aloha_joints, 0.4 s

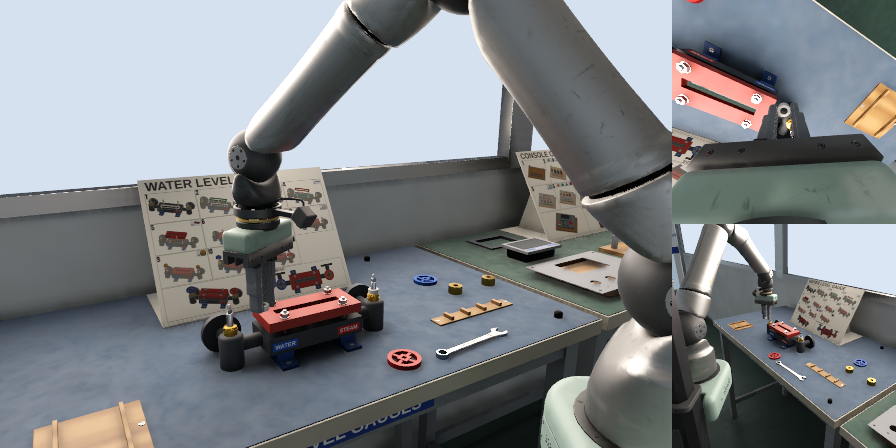R joints 20 31 -4 101 2 49 -3, 519 -200 970, 0 0 -100, 37 93 0, 18. Torso joints 545. Camera 321 472 1262, 12 -96 -24, -99 -12 0
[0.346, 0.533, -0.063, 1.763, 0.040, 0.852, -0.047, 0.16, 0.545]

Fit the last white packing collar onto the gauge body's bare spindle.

[0.334, 0.635, -0.061, 1.526, 0.042, 0.983, -0.027, 0.09, 0.545]
